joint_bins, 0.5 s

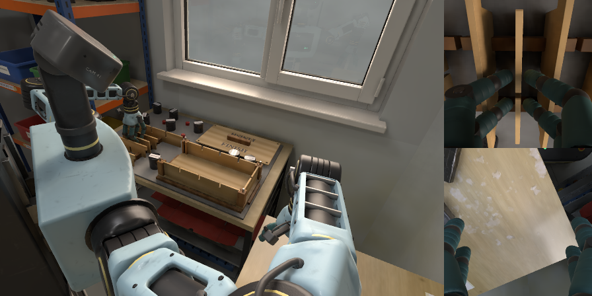R joints -4 122 13 126 -59 78 127, 363 -303 206, 0 0 -100, 0 100 0, 112, tips 19 -66 131, 19 66 131, -19 66 131, -19 -66 131. L joints 78 114 -89 111 -89 79 27, 285 541 68, 0 -1 -100, 86 51 0, 11, tips 19 14 131, 19 -13 131, -19 -14 131, -19 14 131. Torso joints 641. Base. Camera 35 -483 700, 49 67 -56, 83 -55 6

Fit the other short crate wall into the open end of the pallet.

128 128 128 128 128 128 128 255 128 128 128 128 128 128 128 128 128 128 128 128 129 129 132 129 129 132 128 1 128 125 127 128 132 127 128 134 127 128 122 127 128 128 128 128
